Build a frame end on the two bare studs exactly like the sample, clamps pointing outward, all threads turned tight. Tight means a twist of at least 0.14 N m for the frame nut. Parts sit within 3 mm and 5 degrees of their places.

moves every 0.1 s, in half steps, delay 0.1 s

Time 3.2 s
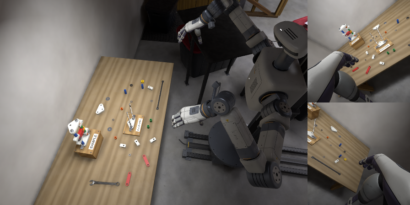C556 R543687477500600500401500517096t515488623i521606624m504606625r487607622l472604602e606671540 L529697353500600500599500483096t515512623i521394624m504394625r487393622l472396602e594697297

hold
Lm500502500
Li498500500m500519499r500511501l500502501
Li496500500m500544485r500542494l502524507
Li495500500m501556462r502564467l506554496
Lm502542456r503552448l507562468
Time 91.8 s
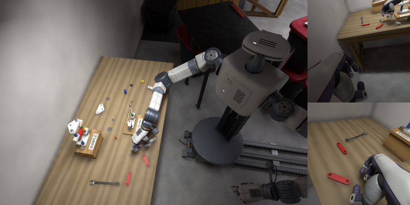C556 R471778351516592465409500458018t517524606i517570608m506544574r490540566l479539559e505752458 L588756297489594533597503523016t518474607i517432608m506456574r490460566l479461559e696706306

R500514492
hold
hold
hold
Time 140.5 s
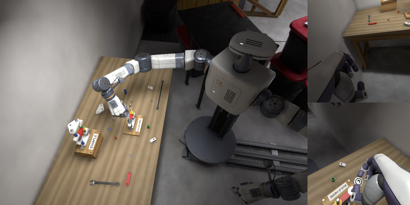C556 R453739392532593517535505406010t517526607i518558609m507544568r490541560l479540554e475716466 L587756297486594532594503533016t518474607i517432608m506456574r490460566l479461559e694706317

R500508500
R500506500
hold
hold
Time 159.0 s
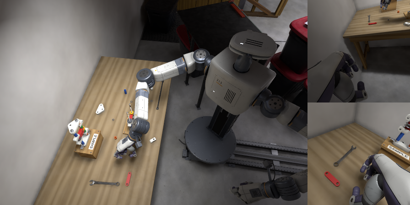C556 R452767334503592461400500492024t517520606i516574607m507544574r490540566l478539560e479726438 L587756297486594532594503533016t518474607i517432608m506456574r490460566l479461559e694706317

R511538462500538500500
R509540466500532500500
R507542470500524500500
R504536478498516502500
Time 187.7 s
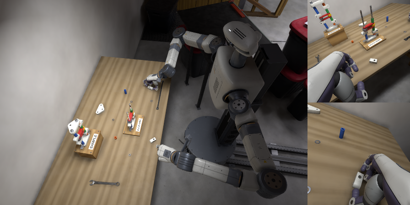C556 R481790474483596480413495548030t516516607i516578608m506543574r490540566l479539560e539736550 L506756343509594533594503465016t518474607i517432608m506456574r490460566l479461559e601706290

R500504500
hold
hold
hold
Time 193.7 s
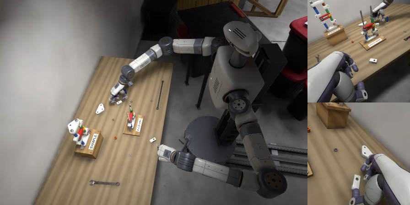C556 R428783443505596473407495463030t516516607i516578607m506543574r490540566l479539559e512726516 L506756343509594534594503465016t518474607i517432608m506456574r490460566l479461559e601706290

R506494502498540500500
R504494504498540500500
R504494502498542498500
R506496502498542498500
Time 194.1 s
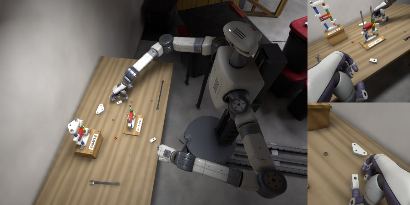C556 R428781444496596472400494493030t516516607i516578607m506543574r490540566l479539559e512724518 L506756343509594533594503465016t518474607i517432608m506456574r490460566l479461559e601706290

R506496502498540500500
R506496502498540500500
R506494502498542500500
R504496502498542500500e492498478
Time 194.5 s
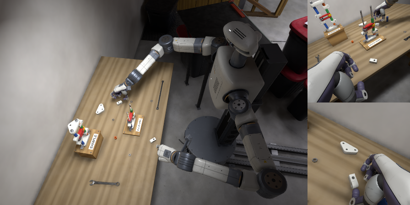C556 R429780444489596473402495522030t516516607i516578607m506543574r490540566l479539559e512725516 L506756343509594533594503465016t518474607i517432608m506456574r490460566l479461559e601706290

R504496502498540500500
R504496502498540500500
R506496504500540500500
R506496502500540502500
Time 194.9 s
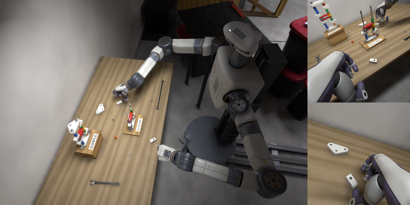C556 R430779445481595475413495548030t516516607i516578607m506543574r490540566l479539559e510725511 L506756343509594533594503465016t518474607i517432608m506456574r490460566l479461559e601706290

R506496502500540502500
R506496502498540500500
R506496502498538500500e491498464
R504496502500536500500
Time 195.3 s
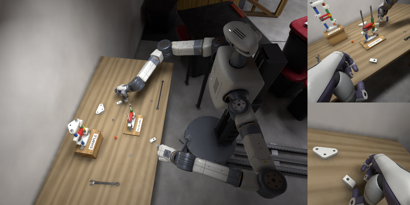C556 R431779445475595480427495568030t516516607i516578607m506543574r490540566l479539559e509726506 L506756343509594533594503465016t518474607i517432608m506456574r490460566l479461559e601706290

R504496500500528500500
R502498500500524500500
R502500502500516502500
hold
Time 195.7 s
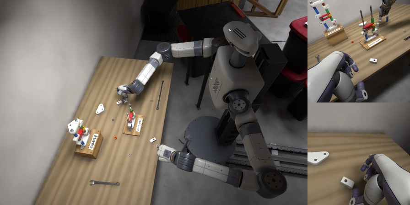C556 R431778446470595486444495583030t516516607i516578607m506543574r490540566l479539559e508726499 L506756343509594533594503465016t518474607i517432608m506456574r490460566l479461559e601706290

R500500500500504500500
hold
hold
hold
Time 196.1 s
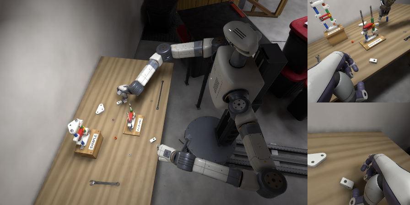C556 R431778446470594487447495585030t516516607i516578607m506543574r490540566l479539559e508726498 L506756343509594533594503465016t518474607i517432608m506456574r490460566l479461559e601706290

R494508498t501505499i501495500
R488520494500498500500
R482536488i501495500
R480546486t500503500i500495500
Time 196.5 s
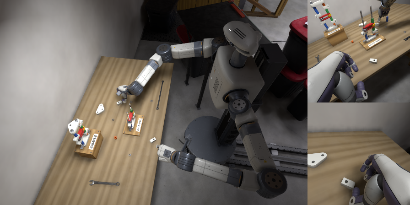C556 R430780445470594487446495584024t517520606i517574607m506543574r490540566l479539559e508728496 L506756343509594533594503465016t518474607i517432608m506456574r490460566l479461559e601706290

R484548488
R490544492t500502500
R496528498t500502500i500499500e500506488
R498514500
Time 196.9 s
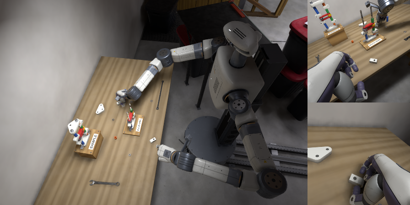C556 R427789443470594487446495584019t517523606i517570607m506543574r490540566l479539559e508732491 L506756343509594533594503465016t518474607i517432608m506456574r490460566l479461559e601706290

R500504500i500498500r500500499
Ri500500501r499500500
Ri500501500r499500500
Ri500501500r500500501
hold
Rt501505500i501495500
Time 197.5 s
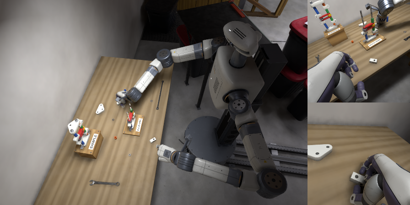C556 R427791443470594487446495584018t516524606i517570608m506543574r490540567l479539559e508732491 L506756343509594533594503465016t518474607i517432608m506456574r490460566l479461559e601706290

hold
Ri501495500r500500499
Ri500495500
Rt500501500i500495500
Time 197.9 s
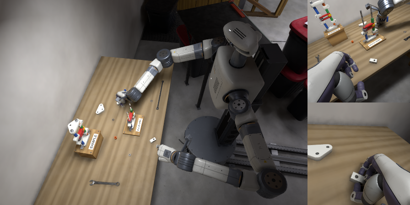C556 R427791443470594487446495584010t517529606i518564608m506543574r490540566l479539559e508732491 L506756343509594533594503465016t518474607i517432608m506456574r490460566l479461559e601706290

Rt500502500i500495500
Rt500503500i501495500
Rt500502500i500499500
Rt500502499i500497498
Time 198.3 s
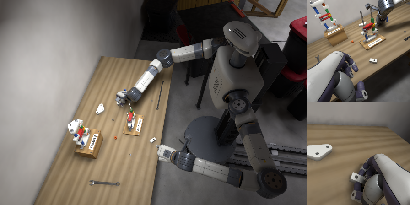C556 R427790443470594487446495584007t517530607i518560609m506543574r490540566l479539559e508732491 L506756343509594533594503465016t518474607i517432608m506456574r490460566l479461559e601706290

Rt501505497i501495496m500500497r500500497l500500497
Rt501506497i502492496
Rm500500497r500500497l501500497
R500496500t500507497i501491496m500500497r500500497l501501498
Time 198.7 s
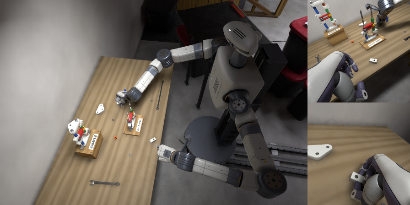C556 R427791443470594487446495584005t518531606i519560608m507543571r490540563l479539557e508732491 L506756343509594533594503465016t518474607i517432608m506456574r490460566l479461559e601706290

R500488500m500500497r500500497l501501498
R504470500500498500500i501491496m500500497l500500498
R510452496500494500500m500500497r500500497l500500498
R520434486500488500500
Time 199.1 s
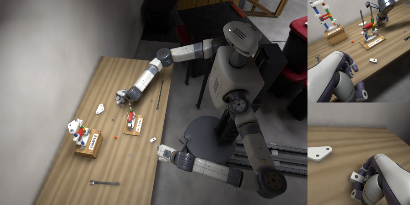C556 R428785443470594486445495583005t518531607i518560608m507543567r490540560l479540554e508729493 L506756343509594534594503465016t518474607i517432608m506456574r490460566l479461559e601706290

R530424471500478500500m500500497r500501497l500501498
R535416459500470500500e495458530
R537418453500466500500e494456524
R537418449500464500500m500501498r500501499l500501499e496458520
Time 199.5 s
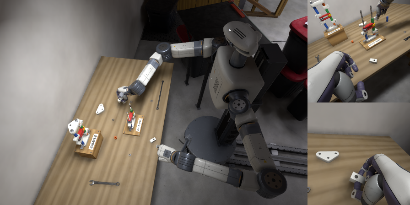C556 R434769435473594481430494572005t518531607i518560608m507544565r490541557l479541552e507722499 L506756343509594534594503465016t518474607i517432608m506456574r490460566l479461559e601706290

R537422449500464498500e498462516
R539418447500464498500e498462510
R539420447500464498500m500501499r499501499l500500499e498460506
R537422449500464500500e498462502
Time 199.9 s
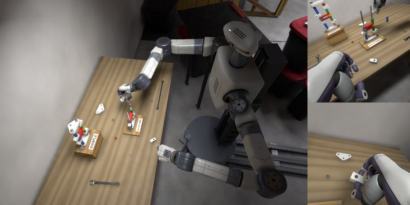C556 R441755426478595476417495555006t518531607i518560608m507545563r490541557l478542551e506716501 L506756343509594534594503465016t518474607i517432608m506456574r490460566l479461559e601706290

R537420449500464500500e498460502
R537424449500464500500e500466500
R535432451500466500500e500472496
R531448457498470500500e500478496
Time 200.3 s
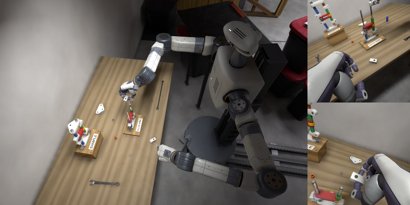C556 R449740416485595471406495532006t518531607i518560608m507545562r490542556l478542551e506708501 L506756343509594534594503465016t518474607i517432608m506456574r490460566l479461559e601706290

R525474466500476500500e500488496
R516494478500484500500e500498498
R508508488e500504500
R504512496498498498500
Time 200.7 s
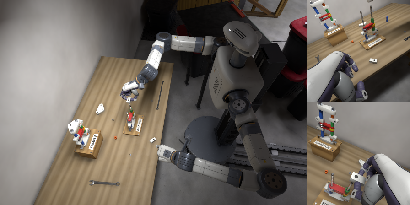C556 R454735409489595469402494518006t518531607i518560608m507545562r490542556l478542551e506706500 L506756343509594533594503465016t518474607i517432608m506456574r490460566l479461559e601706290

hold
hold
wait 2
R498504500502498500500
R498506500502496498500
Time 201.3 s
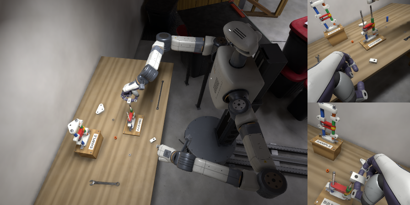C556 R454736409490594469402495518006t518531607i518560608m507545562r490542556l478542551e506706500 L506756343509594533594503465016t518474607i517432608m506456574r490460566l479461559e601706290

R498508500500496498500
R498508500500496498500
R500508500
R500508500
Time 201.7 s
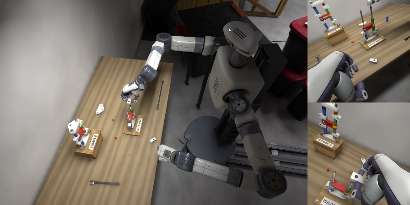C556 R454738409492595469401496515006t518531607i518560608m507545562r490542556l478542551e506707500 L506756343509594533594503465016t518474607i517432608m506456574r490460566l479461559e601706290

R500508500
R500508500
R500508500
R500508500
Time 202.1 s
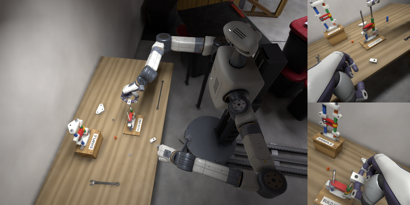C556 R454739409492595469401496515006t518531607i518560608m507545562r490542556l478542551e506708500 L506756343509594533594503465016t518474607i517432608m506456574r490460566l479461559e601706290

R500506500
hold
hold
hold
R500510500
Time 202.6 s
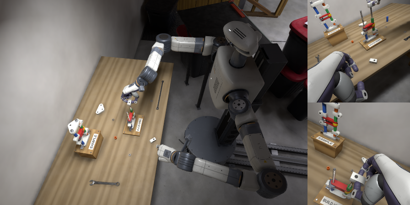C556 R454740409492595469401496515006t518531607i518560608m507545562r490542556l478542551e506708500 L506756343509594533594503465016t518474607i517432608m506456574r490460566l479461559e601706290

R500522500
R500540500500502500500
R500550500
R500554500
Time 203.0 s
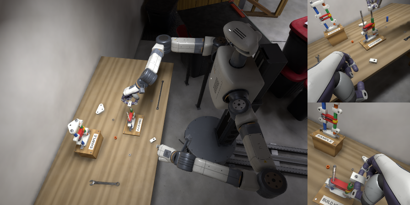C556 R454747409492595469401496516006t518531607i518560608m507545562r490542556l478542551e506712500 L506756343509594533594503465016t518474607i517432608m506456574r490460566l479461559e601706290

R500546500e502516506
R500530500e502510506
R500514500
hold
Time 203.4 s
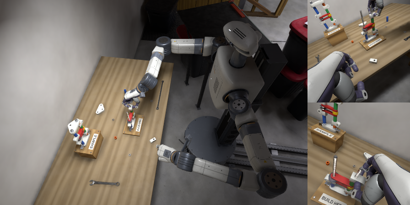C556 R454753409492595469401496516006t518531607i518560608m507545562r490542556l478542551e506715501 L506756343509594533594503465016t518474607i517432608m506456574r490460566l479461559e601706290

R500502500
hold
hold
hold
Rt499504498i501495498 L488502508502498500500t499502500i499498500
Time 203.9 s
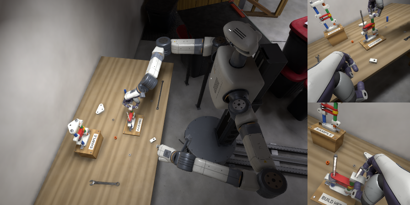C556 R454754409492595469401496516006t518531607i518560608m507545562r490542556l478542551e506715501 L506756343509594533594503465016t518474607i517432608m506456574r490460566l479461559e601706290

Rt500499500i500499500 L472506516504496498500
Rt500498500i500502500 L452512527508494496500
Rt500495500i499504499 L437516535510494496500
Rt500493500i499509499m500499503r500499502l500499501 L421518545512492494500
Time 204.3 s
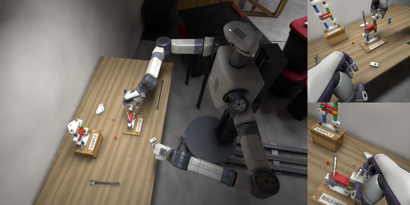C556 R454754409492595469401496516009t518529607i518562608m507545562r490542556l478542551e506715501 L498758348510592538595503469018t517476607i517430608m506456574r490460566l479461559e592710290

R500498502m500499506r501497503l501497503 L413520551514490494500
R500492506t500498500i500504500r500499506l500499504 L409520556514488494500
R502484514t500501500m500500506l501499503 L409520554514488496500
R507472530i500499500m500500506r500500503l501500506 L411520554514488496500
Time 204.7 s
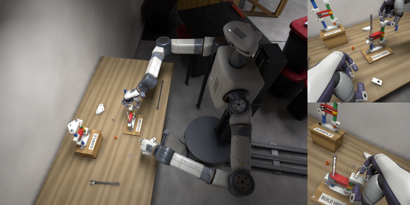C556 R454752410492595469401496516017t518524607i517569608m507544569r490540561l478540554e506715502 L480762359511587548597501476018t517476607i517430608m506456574r490460566l479461559e572719294

R509462550r500500502 L411522554516488496500
R515458572m500499503r500500502 L411522556514488498500e419528539
R520460590r500500502 L411520556514488498500e421524543
R522462600r500500502e532480591 L419520557514488498500
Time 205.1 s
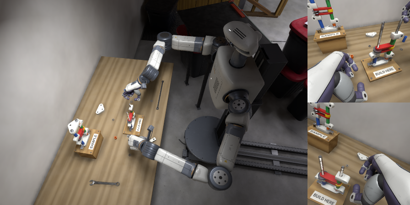C556 R457745423491595469401496516015t518525607i517568608m507543574r490540564l479539559e509712514 L462766370509581558599500483018t517476607i517430608m506456574r490460566l479461559e555725301

R524464604r500500502e540480597 L431524559512490498500
R524466602 L451522555508492500500
R524466602 L471518547506494500500
R524468600 L489514532
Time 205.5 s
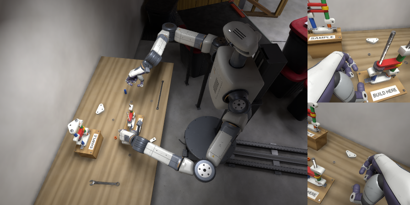C556 R461738444491595469401496516015t518525607i517568608m507543574r490540566l479539559e518709533 L451770381507577564599500489018t517476607i517430608m506456574r490460566l479461559e545730309

R524468602 L496508520
R524470602e567488579 L500504510
R524468602e573486577
R524468604
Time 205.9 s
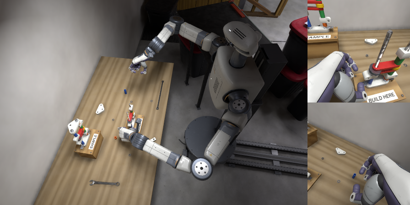C556 R466731465491595469401496516015t518525607i517568608m507543574r490540566l479539559e532707549 L450771384507577564599500489018t517476607i517430608m506456574r490460566l479461559e544730311

R524468602
R524468602
R524470600
R520474588
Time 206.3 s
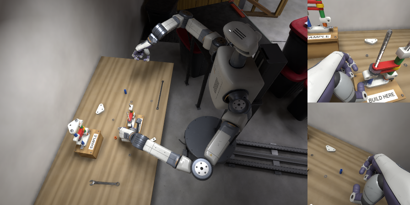C556 R471725485491595469401496516015t518525607i517568608m507543574r490540566l479539559e547706561 L450771384507577564599500489018t517476607i517430608m506456574r490460566l479461559e544730311

R515478576
R511484554
R509488538
R504494518
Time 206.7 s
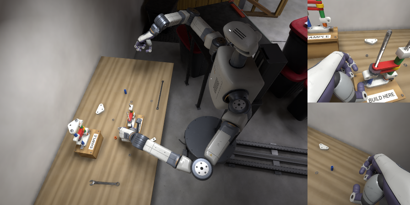C556 R474721497491595469401496516015t518525607i517568608m507543574r490540566l479539559e556706565 L450771384507577564599500489018t517476607i517430608m506456574r490460566l479461559e544730311

hold
hold
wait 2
L500500506
L500502514
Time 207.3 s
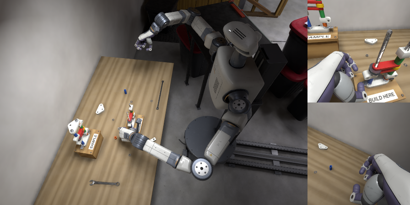C556 R474721498492595469401496516015t518525607i517568608m507543574r490540566l479539559e557706566 L450771384507577564599500489018t517476607i517430608m506456574r490460566l479461559e544730311

L500502522
L502502524
L502502520
L500502512
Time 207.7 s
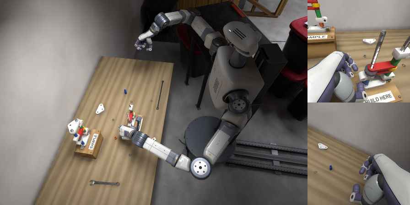C556 R474721498492595469401496516015t518525607i517568608m507543574r490540566l479539559e557706566 L451771388507577564599500489018t517476607i517430608m506456574r490460566l479461559e542731312

hold
L500500502
hold
hold
hold
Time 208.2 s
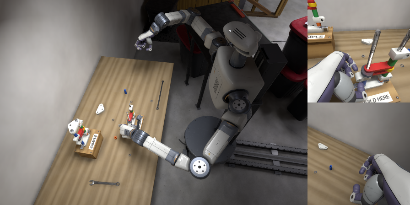C556 R474721498492595469401496516015t518525607i517568608m507543574r490540566l479539559e557706566 L451772389507577564599500489018t517476607i517430608m506456574r490460566l479461559e542731312

Lt501495500i501506500
hold
Li501506500
Li501506500
Lt500499500i501506500
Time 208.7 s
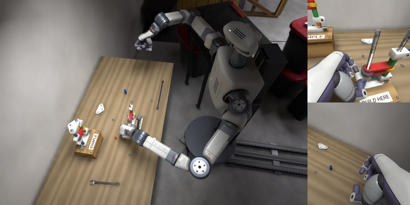C556 R474721498492595469401496516015t518525607i517568608m507543574r490540566l479539559e557706566 L451772389507577564599500489011t518472607i518436608m506456574r490460566l479461559e542731312

Lt500498500i501506500
Lt500497500i500506500
Lt500500499i500501499
Lt500498498i500503497m500500499r500500499
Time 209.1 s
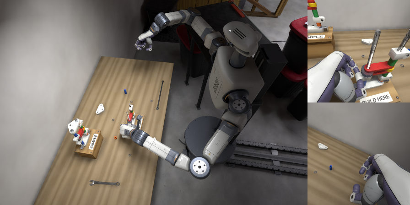C556 R474721498492595469401496516015t518525607i517568608m507543574r490540566l479539559e557706566 L451772389507577564599500489007t518471607i518441609m507456574r490460566l479461559e542731312

Lt500495497i501505496m500500497r500500497l500499498
Lt500494498i501506497l501500497
Lm500500497r500500497l501500497
L498500500500504500500t500496498i501507496m500500497r500500497l501499497
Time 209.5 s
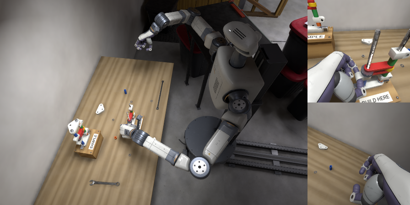C556 R474721498492595469401496516015t518525607i517568608m507543574r490540566l479539559e557706566 L451772389507577564599500489006t518469607i518440609m507456571r490460563l479461557e542731312

L496502500500510498500m500500497r500500497l501500497
L496502500500512498500m500500497r500500497l500500498
L498500500500508500500m500500497r500500497l500500498
hold
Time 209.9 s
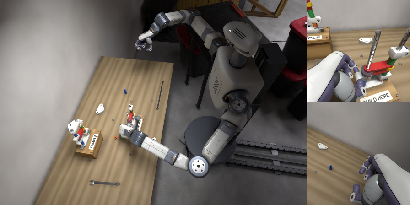C556 R474721498492595469401496516015t518525607i517568608m507543574r490540566l479539559e557706566 L450772390511577563599500483006t518469607i518440608m507456567r490460560l479461554e541732314

R500500500 Lm500500497r500499498l500499498
hold
Lt500497498i501505497
Lt500499499i500502499m500500501l500500501
Lt500501500i500499500r500501501
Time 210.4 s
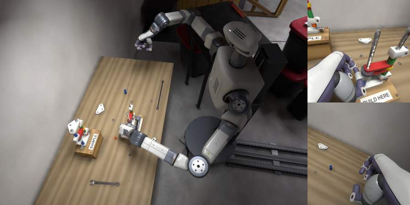C556 R474721498492595469401496516015t518525607i517568608m507543574r490540566l479539559e557706566 L450772390511577563599500483006t518469607i518440608m507456565r491459558l479460552e541732314

Lt500504500i500497500
Lt500506500i500495500m500500501
Lt499509500i499489499m500501504r500500503l501501502
Lt499505500i499492499m500500506r500500503l500501504
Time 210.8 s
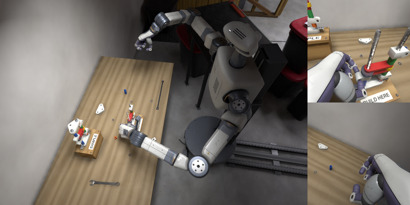C556 R474721498492595469401496516015t518525607i517568608m507543574r490540566l479539559e557706566 L450772389511577563599500483015t518475607i518434608m507456567r491460559l479460553e541732314

Lt499502500m500500506r500501503l500501503
Lm500500504r500500502
Lm500500503r500500502l500500502
hold
Lr500500502
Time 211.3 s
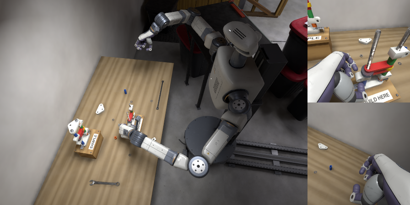C556 R474721498492595469401496516015t518525607i517568608m507543574r490540566l479539559e557706566 L450772389511577563599500483019t517477607i517429607m507456574r491461564l478461558e541732314

L500500498l501500502
L498498490r499500502
L498496480r499499501
L495492462500502500500r500499501
L497488446498506500500e510488488
